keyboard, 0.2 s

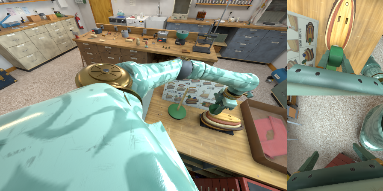R 104 747 -403, -25 89 -38, -25 31 92, 110. L 433 482 320, -1 100 0, -32 0 -95, 36. Base. Head 69 48. Camera 1482, 0 75 66, 100 0 0

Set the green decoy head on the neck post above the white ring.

L> z11
